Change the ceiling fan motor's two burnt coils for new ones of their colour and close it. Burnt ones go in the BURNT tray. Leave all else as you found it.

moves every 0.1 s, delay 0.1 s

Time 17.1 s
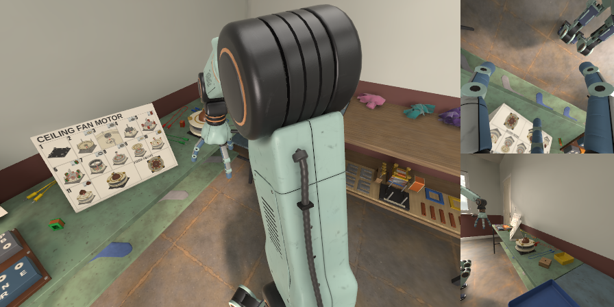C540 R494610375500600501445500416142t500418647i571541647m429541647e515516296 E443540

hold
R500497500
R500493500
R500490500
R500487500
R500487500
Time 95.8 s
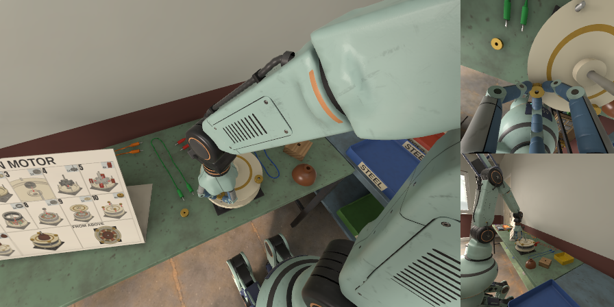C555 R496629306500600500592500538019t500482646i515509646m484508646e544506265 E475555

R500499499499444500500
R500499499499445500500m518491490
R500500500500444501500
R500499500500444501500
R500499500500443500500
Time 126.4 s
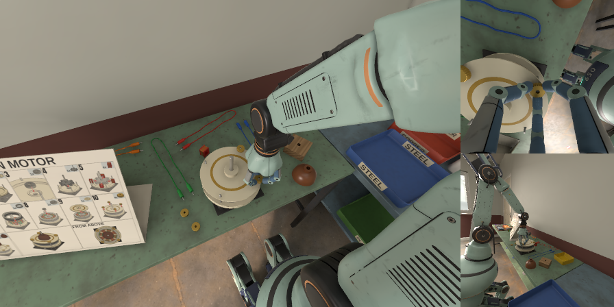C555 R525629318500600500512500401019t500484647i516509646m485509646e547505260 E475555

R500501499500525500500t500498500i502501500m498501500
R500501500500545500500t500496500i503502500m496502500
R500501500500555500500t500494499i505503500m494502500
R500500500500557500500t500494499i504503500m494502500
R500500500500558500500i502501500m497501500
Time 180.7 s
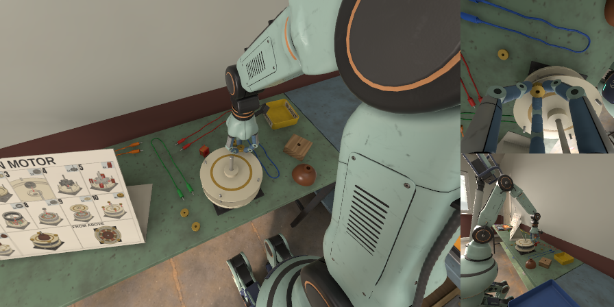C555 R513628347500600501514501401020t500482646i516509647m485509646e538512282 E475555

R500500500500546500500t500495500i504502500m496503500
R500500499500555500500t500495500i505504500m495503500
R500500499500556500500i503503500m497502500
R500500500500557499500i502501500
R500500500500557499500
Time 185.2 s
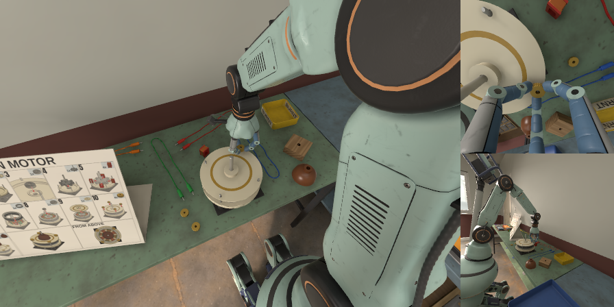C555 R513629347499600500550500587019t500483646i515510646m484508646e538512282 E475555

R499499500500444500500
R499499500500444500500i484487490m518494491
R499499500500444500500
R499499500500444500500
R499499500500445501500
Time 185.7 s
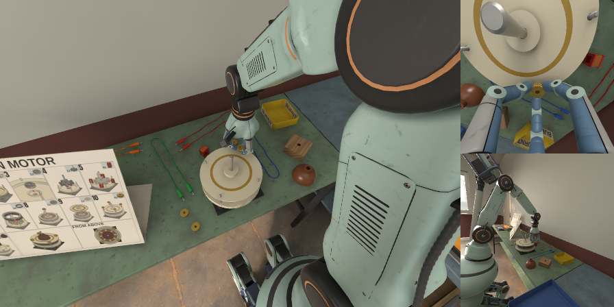C555 R513628347500600500448500586019t500483646i515509646m484508646e538512282 E475555

R499499500500444501500m519495490
R499499499500444500500
R499499499500444500500
R500499499500443500500
R500499499500444500500
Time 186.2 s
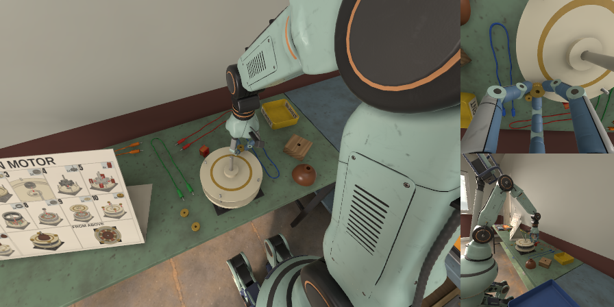C555 R513628347499600500400499496019t500483646i516509646m485508646e538512282 E475555

R500499499500444500500
R500499499500444500500
R500499499500444500500
R500499499500444500500m518495491
R501499499500444501500
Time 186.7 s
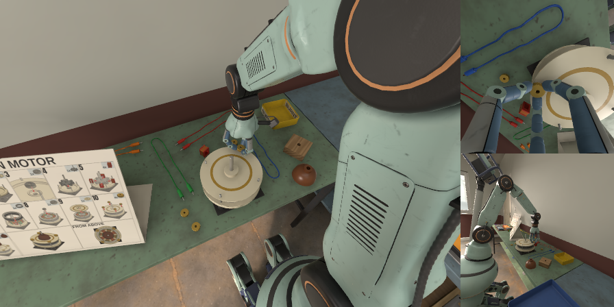C555 R513628347500600500454500411019t500483646i516508646m485508646e538512283 E475555

R501499499500448501500
R501499499500467500500
hold
hold
hold
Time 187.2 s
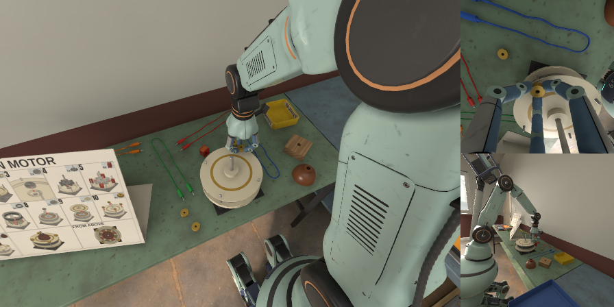C555 R513628347500600500514500401019t500483646i516508646m485508646e538512283 E475555

Rt500506497i491494495m509498496
R501498500500505500500t500501500i499500500m501500500
R501498500500525500500t500498500i502501500m498501500
R501499500500546500500t500496500i503502500m497502500
R501499499500555500500t500496499i503502499m497502499
R500500500500557500500
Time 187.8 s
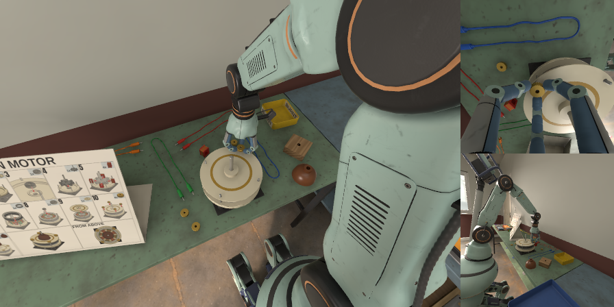C555 R513628347499600500468500405025t500479646i519510647m483510646e538512282 E475555

R500500500500556499500t500499500i502502500m498501500
R500500500499557499500t500499501m498501501
R500500500500556500500t500499501m498501501
R500500500500557500500
R500500500500557500500t500499500
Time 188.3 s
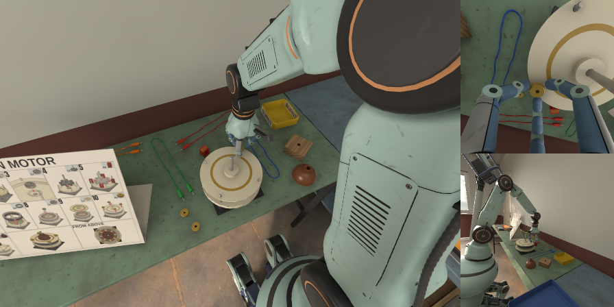C555 R513628347500600501401500483031t500476646i521512646m480512646e538512282 E475555

R500501500500557500500
R500500500500557500500
R500500500499558500500
R500500500499557500500
R500500500500557500500
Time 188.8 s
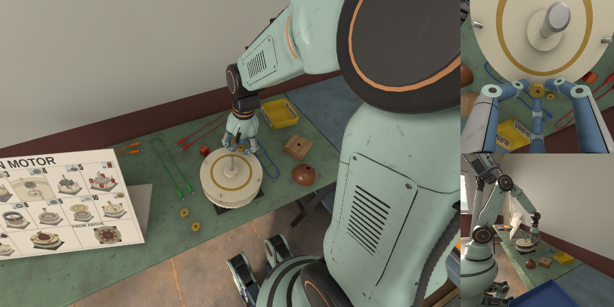C555 R513628347499600500439500579032t500476646i521512646m480512646e538512282 E475555

R500500500500557499500
R500500500500557500500
R500500500500557500500
R500500500500557500500
R500500500500557500500
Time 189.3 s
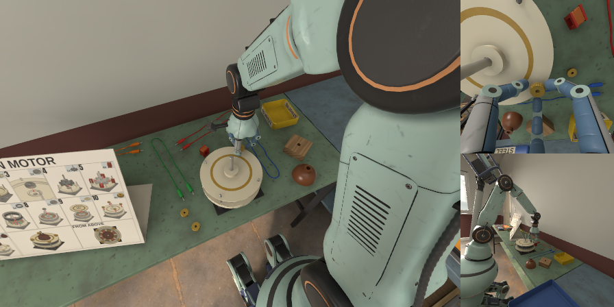C555 R513628347499600500541500591032t500476646i521512646m480512646e538512282 E475555

R500500500500557500500
R500500500500557500500
R500500500500557500500
R500500500500557500500
R500500500499556499500
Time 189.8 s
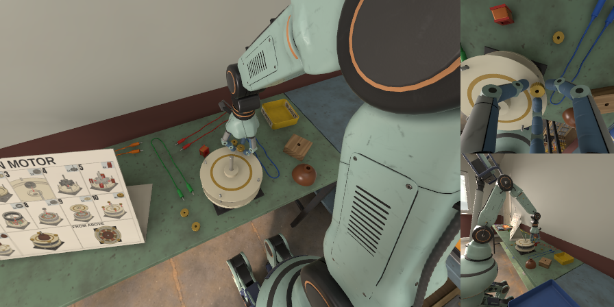C555 R513628347499600501600501508032t500476646i521512646m480512646e538512282 E475555

R500500500499558499500
R500500500500554500500
R500500500500533500500
R500500500500512500500
hold
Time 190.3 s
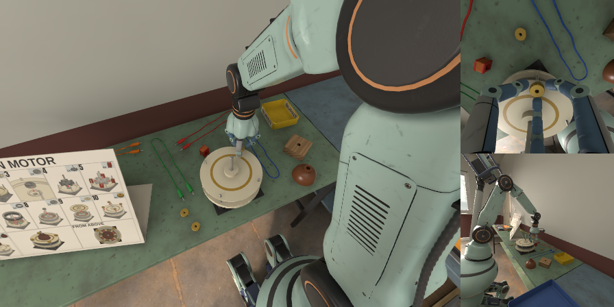C555 R513628347499600500572500431032t500476646i521512646m480512646e538512282 E475555

hold
Rt500505500i496498500m504498500
hold
R500500500500499500500i496498500m504498500
R500500500500498500500t500505500i496498500m504497500
R500500500500496500500t500502500i496498500m504497500
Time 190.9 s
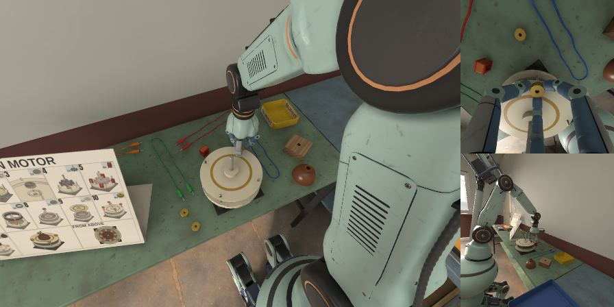C555 R513628347499600500573501431024t500480647i517510646m483510647e538512282 E475555

R500500500500489500500t500501500i499500500m501499500
R500500500500471500500t500505497i493496496m507496496
R500500500500454500500t500511495i487492492m514493492
R500500500500445500500t500514493i483488489m519491489
R500499500500444501500i484488490m518492490
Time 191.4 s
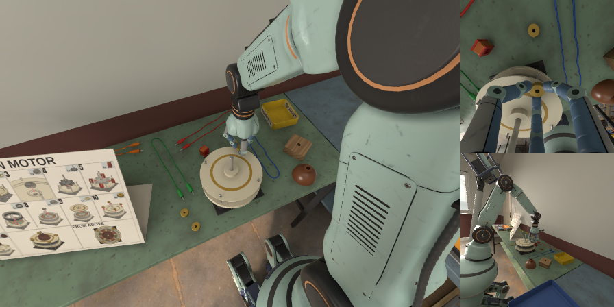C555 R513628347500600500595500468020t500482646i515510646m484508646e538512282 E475555

R500499500500445501500
R500499500501444500500m518493490
R499499500501444500500
R499499500500444501500
R499499500499444501500
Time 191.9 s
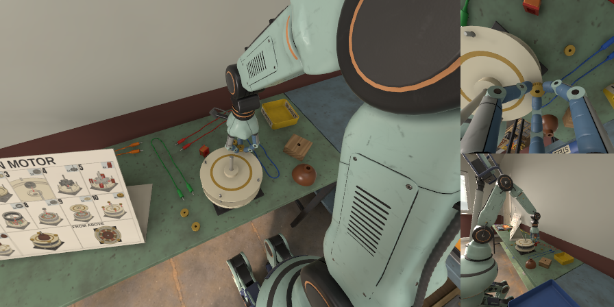C555 R513628347500600501575500567019t500483646i515510646m484508646e538512282 E475555

R499499500500444500500
R499499500500443500500i485487490m518493490
R499499500500443500500
R499499500500444500500
R499499499500444501500
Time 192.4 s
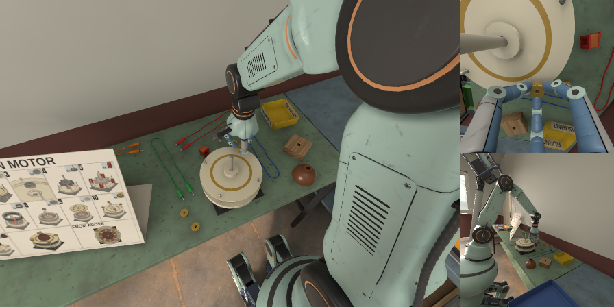C555 R513628347500600500478500598019t500483646i515510646m485508646e538512282 E475555

R499499499500443501500
R499499499500444500500
R499499499500443500500
R500499499500444500500
R500499499500444500500i485487490m518494490
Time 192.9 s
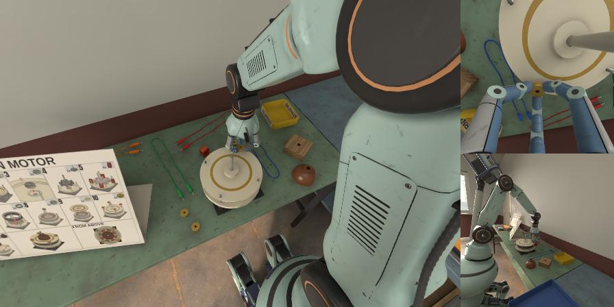C555 R513628347499600500404499528019t500482646i515509646m485508646e538512282 E475555

R500499499500444500500
R500499499500444500500
R500500499500444500500
R501499499500444500500i483489490m515493492
R501498499500444500500
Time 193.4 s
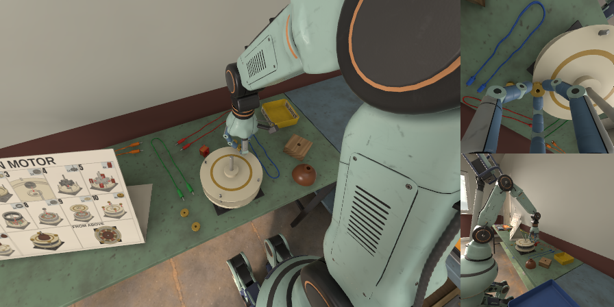C555 R513628347500600501422500437019t500483646i517508646m487509645e538512282 E475555

R501498499500445500500
R501498499500448500500
R501499500500467500500i482490490m514492493
R501499500500489500500
hold
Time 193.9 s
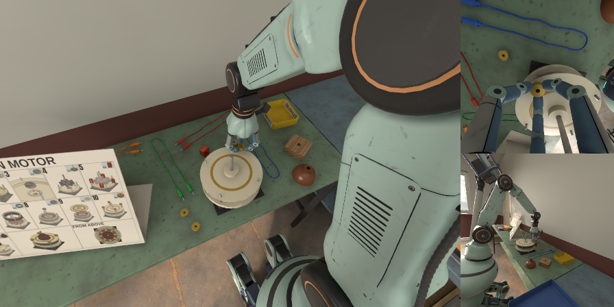C555 R513627347500600500513501401019t500483646i517508646m487509645e538512282 E475555

hold
R500497500
R500493501i481490489
R499488504500502500500t500510495i484491491m512494494
R496484508500505500500t500508497i487493494m509496496
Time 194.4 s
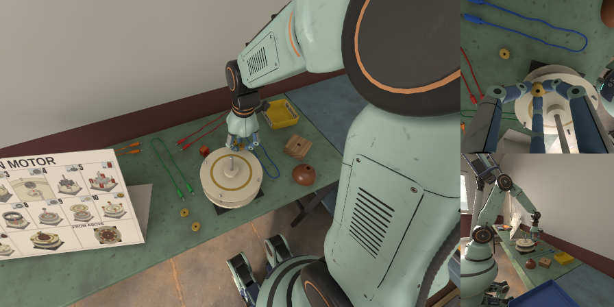C555 R513625347500600500514500401019t500483646i517508646m486509645e539511281 E475555

R492480517500510500500i486493493
R487480527500515500500
R483485536500520500500m510495495
R480493541500524500500t500509495i485492492
R481506539500525500500t500511495i484491491m513494494
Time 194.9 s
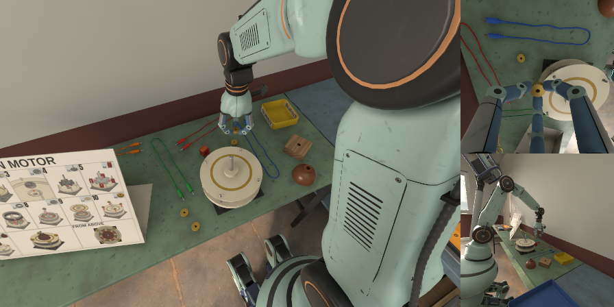C555 R508616359500600500491500400020t500482646i517509646m486509646e536514286 E475555

R483519535500526500500t501512494i482490490m514493492
R487533528500526500500i481489489m515492492
R489542522501525500500
R491546518501523500500
R493545515501521501500
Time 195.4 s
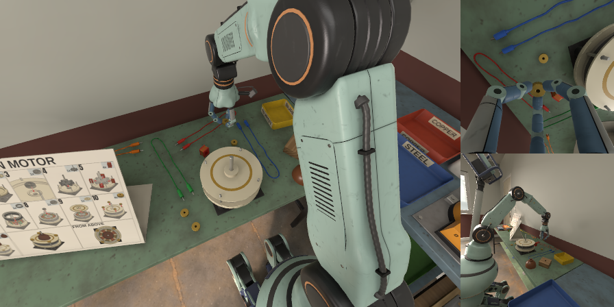C555 R500628376500600500445500416019t500483646i516509646m486509646e529526304 E475555

R495539510500516501500
R497533506500510500500
R498524503501505500500
R500516501501502500500t501508497i486492493m509496496
R500509500t501508497
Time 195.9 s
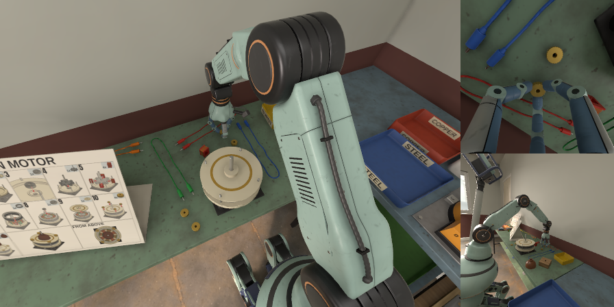C555 R497648381499600500426499433019t500483646i517509646m486509646e525537314 E475555

R500505500t501508496i485492492
R500502500t501508496
hold
hold
Rt501506498i489494495m507497497
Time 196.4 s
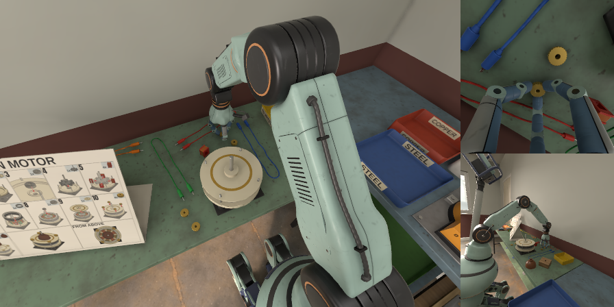C555 R497651381499600500426500433020t500482646i516509646m486509646e524539315 E475555

Rt500502499i496498498m503499499
Rt500499500i501501500m499501500
Rt500497500i503502500m497502500
Rt500495500i504502500m496503500
Rt500483500i515508500m484509500
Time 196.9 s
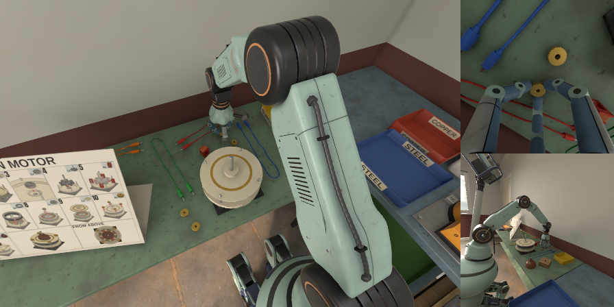C555 R497651381499600500426500433024t500480646i519511646m483510646e524538315 E475555

Rt500483500i514508500m484509500
Rm487507500
Rm494503500
hold
hold
R500498500
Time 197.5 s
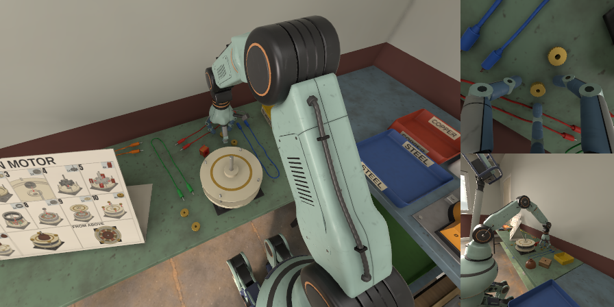C555 R497651381499600500426500433059t500462646i533519646m468519647e524538315 E475555

R500494500
R500487498
R501479496500501500500
R502467492500503500500
R502459488500504500500
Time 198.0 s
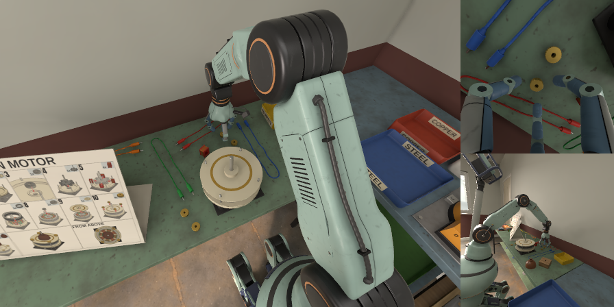C555 R497645381499600500425500434059t500462646i533519646m468519647e525535312 E475555

R502453483500505500500
R503450481499506500500
R503450480499506500500
R503452479499506500500
R504457474499506500500
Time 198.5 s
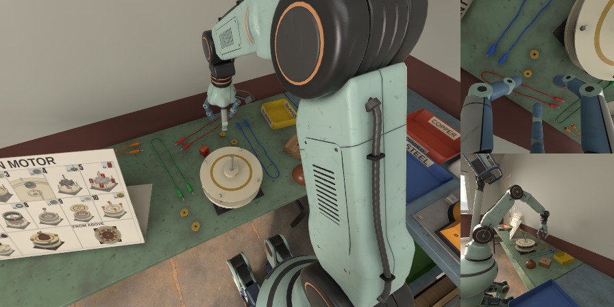C555 R499620372499600501419500441059t500462646i533519646m468519647e530522298 E475555

R505465468499506500500
R506478461499506499500
R507488454500506499500
R508495450500506500500
R508498447499506500500
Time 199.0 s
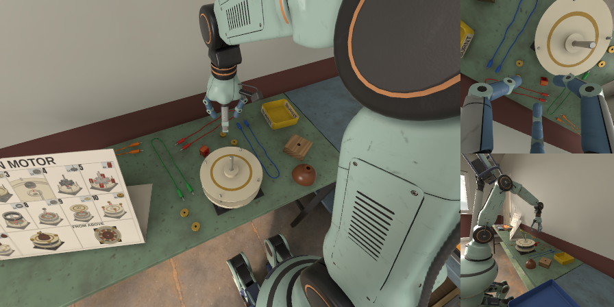C555 R501604352499600501413500451059t500462646i533519646m468519647e538510278 E475555

R507500451499506500500
R507500459499505500500
R505500472499503500500
R503500482499502500500
R501501492
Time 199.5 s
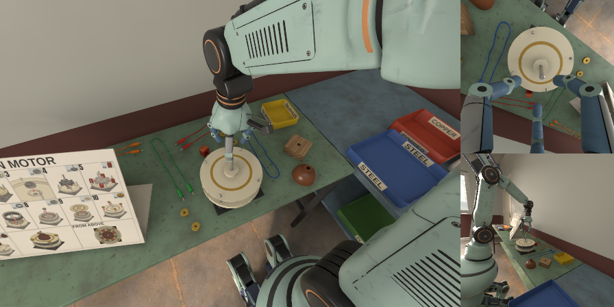C555 R504603329499600501408500460059t500462646i533519646m468519647e547505261 E475555

hold
R499500500
hold
R500500500
hold
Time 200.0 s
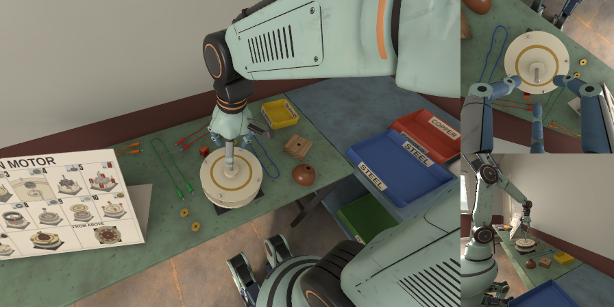C555 R505603326499600500408499461059t500462646i533519646m468519647e548505259 E475555

hold
R500504500
R500510500
R500518500
R500524500
R500531499
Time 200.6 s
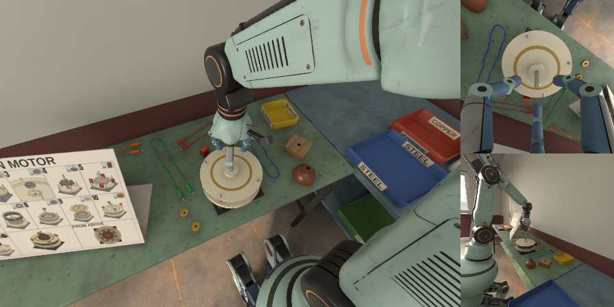C555 R505609326499600500408499461059t500462646i533519646m468519647e547505261 E475555

R500535499
R500532500
R500527500
R500520500
R500514499
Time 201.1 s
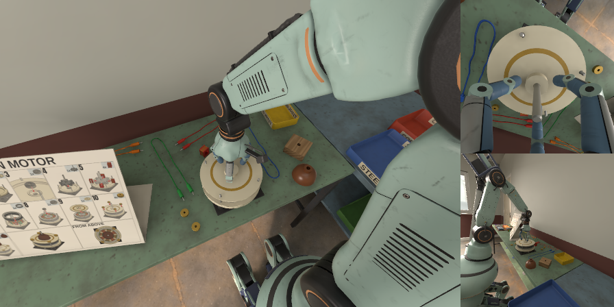C555 R505626326499600500408499461059t500462646i533519646m468519647e542507269 E475555

R500508500
R500505500
hold
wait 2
Rt500504500i496498500m504497500
hold
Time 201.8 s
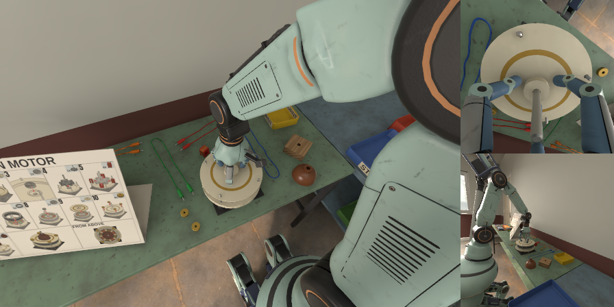C555 R504629326499600500408499461059t500462646i533519646m468519647e540508272 E475555

Rt500504500i496498500m504497500
Rt500504500i496498500m504498500
Rt500504500i496498500m504498500
Rt500504500i496498500m504498500
Rt500504500i496498500m504498500
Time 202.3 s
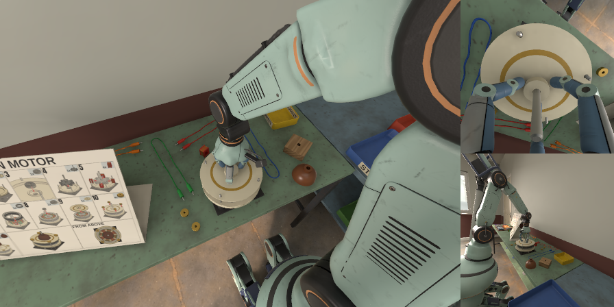C555 R505629326499600500408499461048t500468646i528516646m472516647e540508272 E475555

Rt500504500i496498500m504498500
Rt500499500i496498500m504498500
Ri496498500m499500500
Rt500503499i497498499m504498498
Rt500509498i491495496m510494496
Rt500514496i486492493m516491493
Ri485491493m516490493
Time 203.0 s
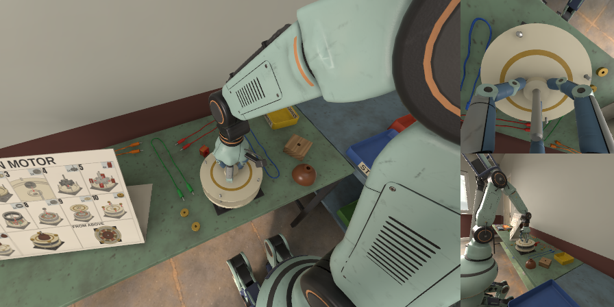C555 R504629326499600500408499461038t500471646i522513646m477513646e540508272 E475555

Rt500513495
Rt500510496i488493495m513492494
Rt500509497i491495496m511494496
Ri490494496m512493495
Rt500511496i488494495m513492494
R500500500t500513496i486492494m516491493
R500498500t500513495
R500494500
R500489500t500511496i487493495m514491494
R500483500t500512496i485492494m515490493
R500474500
R500467501i485492493
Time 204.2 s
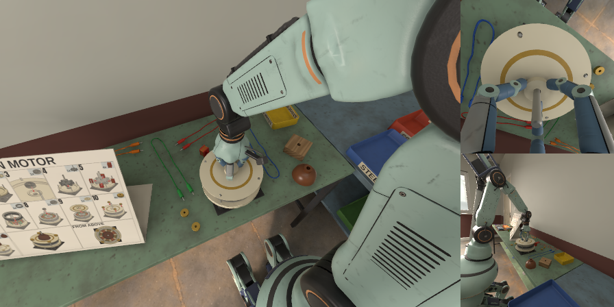C555 R505625326499600500408499461037t500472646i522513646m477514646e542507269 E475555

R500464500
R501464502
R505466504
R512472509
R521480515
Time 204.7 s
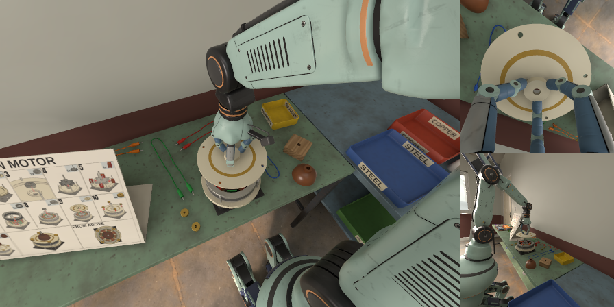C555 R506606327499600500408499461037t500472646i522513646m477513646e548505260 E475555

R530487522
R539495527
R543499530
R544499531
R545499532
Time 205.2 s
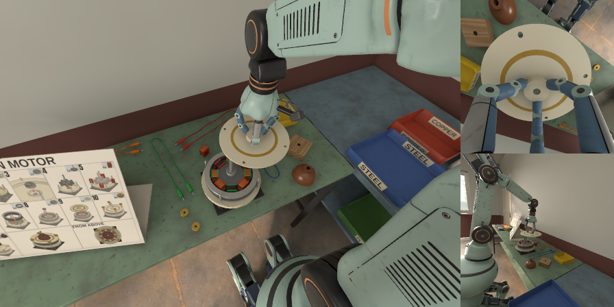C555 R523600339498600500408499461037t500472646i522513646m477513646e546505261 E475555

R545500531
R545500531
R545500532
R544500532
R545499532
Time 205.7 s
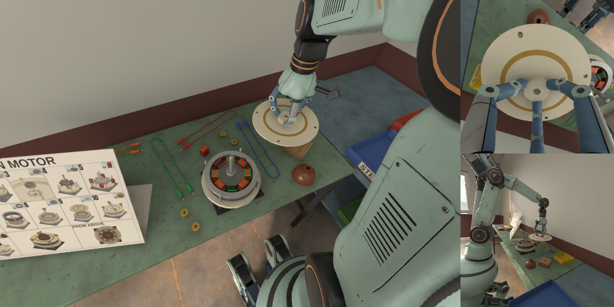C555 R548600355499600500408499461037t500472646i521513646m477513646e545508274 E475555

R544499531
R544500531
R544501531t500513495i486493494m516492493
R544503531
R541508529
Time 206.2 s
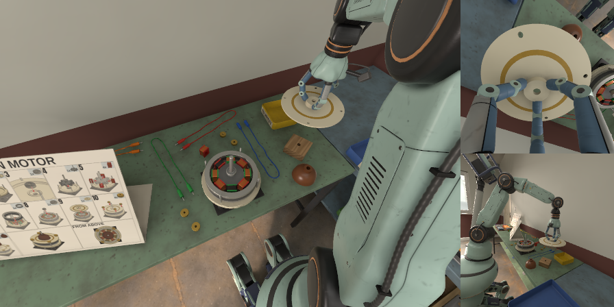C555 R574601372499600500408499461037t500472646i522513646m477513646e552515291 E475555

R538515527
R536524525
R534532524
R532535523
R531536522
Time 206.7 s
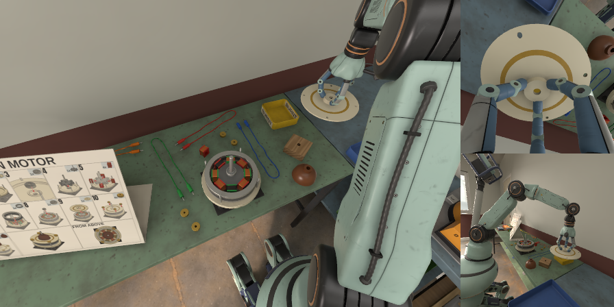C555 R595612386499600500408499460037t500473646i522513646m478514646e564527308 E475555

R530537522
R531538522
R530538521
R527536519
R523534516
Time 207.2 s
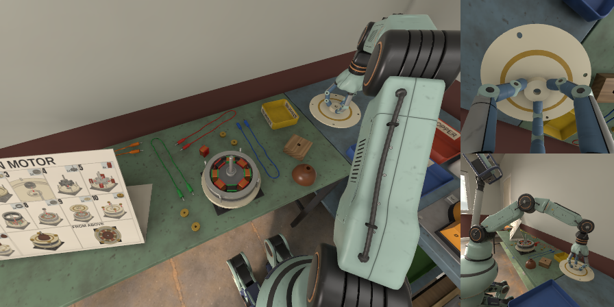C555 R613632398499600500408499460037t500473646i522513646m478514646e576547323 E475555

R516530512
R509525508
R503518504
R500511501
R499505499
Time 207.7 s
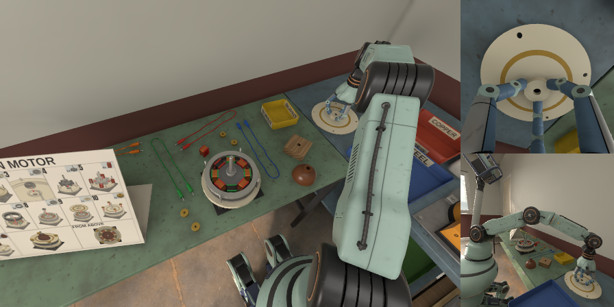C555 R621648404499600500408500461037t500473646i522513646m478514646e583562329 E475555

R500501500
R500501500
Ri486494494m515490493
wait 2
R500502500t500506498i492497497m508495497
Rt500501500i500500501m501500500
Rt500498500i502501500m498501500
Rt500496500i504502500m497502500
Rt500489500i511506500m491505500
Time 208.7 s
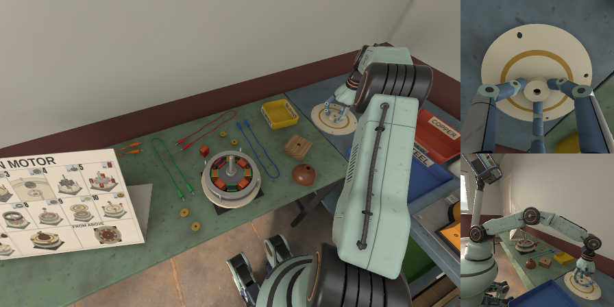C555 R621650404500600500408500461041t500471647i523514647m476515646e583562329 E475555

Rt500477499i523513499m478512499
Rt500469500i529516500m470516500
Rt500464500i532518500m467518500
Rt500468500i529517500m470516500
hold
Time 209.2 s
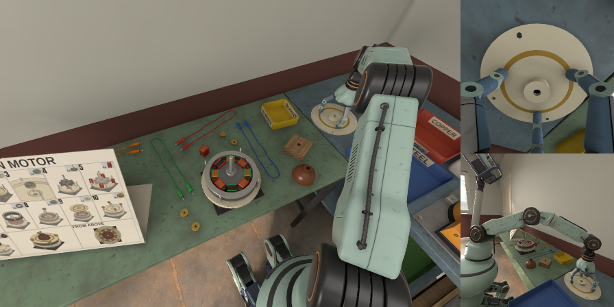C555 R621650404500600500408500461117t500433647i556533647m443533648e583562329 E475555

Rm491505499
hold
hold
hold
hold
